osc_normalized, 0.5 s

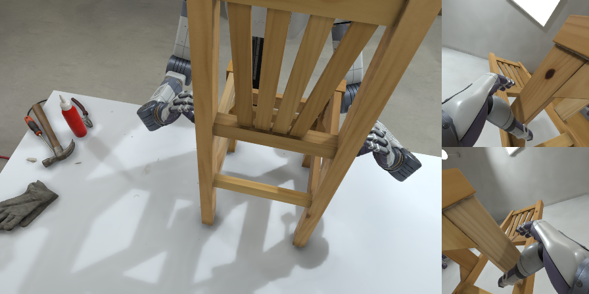R 582 -83 1169, 37 93 4, -8 -1 100, 96, tips 15 -13 123, 21 105 124, 4 106 125, -13 107 122, -28 103 103. L 593 263 1166, 38 -92 3, 8 0 -100, 96, tips 15 14 122, 21 -105 124, 4 -106 125, -13 -107 121, -28 -104 102. Base. Camera 1133 70 1887, -54 -12 -83, -22 98 0

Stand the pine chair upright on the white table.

[-0.143, -0.353, -0.014, 0.000, 0.000, 0.000, -1.00, 0.000, 0.000, 0.000, 0.000, 0.000, 0.000, 0.000, 0.000, 0.000, 0.000, 0.000, 0.000, 0.000, 0.000, 0.000, -0.142, 0.350, -0.011, 0.000, 0.000, 0.000, -0.99, 0.000, -0.008, 0.004, 0.000, 0.000, 0.000, 0.000, 0.000, 0.000, 0.000, 0.000, 0.000, 0.000, 0.000, 0.000, 0.000, 0.000, 0.000]
